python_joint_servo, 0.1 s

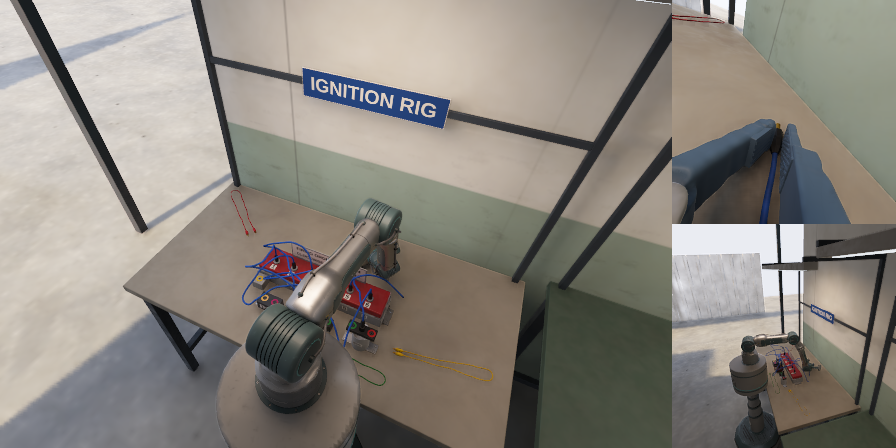R joints 28 82 82 117 58 9, 715 -154 19, 81 42 -41, 50 -86 9, 12. Torso joints 330. Base. Camera -318 -124 1179, 70 4 -71, 8 -100 2
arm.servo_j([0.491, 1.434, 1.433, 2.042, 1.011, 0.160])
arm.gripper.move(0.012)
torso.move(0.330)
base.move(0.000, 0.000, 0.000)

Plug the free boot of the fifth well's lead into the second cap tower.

arm.servo_j([0.490, 1.420, 1.447, 2.042, 1.008, 0.160])
arm.gripper.move(0.000)
